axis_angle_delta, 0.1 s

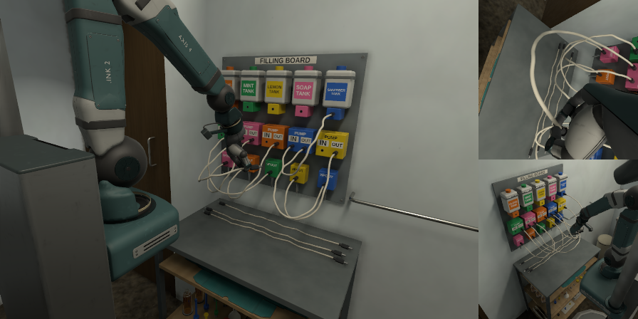R 400 -121 334, 7 -62 -78, 65 62 -44, 0, tips 18 35 106, 19 51 107, 6 45 62. Base. Camera -251 -489 591, 82 50 -28, 53 -85 3

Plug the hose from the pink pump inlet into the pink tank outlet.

position: 0.8 -0.9 5.4; rotation: -0.54 0.06 0.84 5.9; gripper: 0.0; thumb: 0.2 1.6 -0.9; index: 0.3 -1.5 -1.0; middle: 0.0 0.0 0.1
base: 0.0 0.0 0.0
